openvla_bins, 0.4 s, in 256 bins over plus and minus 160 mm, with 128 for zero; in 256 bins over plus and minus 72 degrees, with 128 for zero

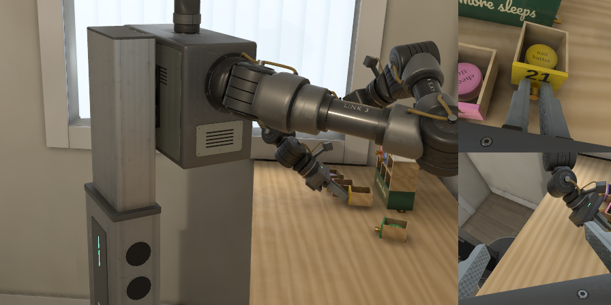R 277 -87 1418, -51 37 78, 79 -16 59, 110. L 345 128 1727, 78 62 9, -14 31 -94, 12. Base. Camera 693, 4 -95 -32

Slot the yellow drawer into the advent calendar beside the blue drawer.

128 128 128 128 128 128 255 131 99 119 128 127 128 0 128 128 128
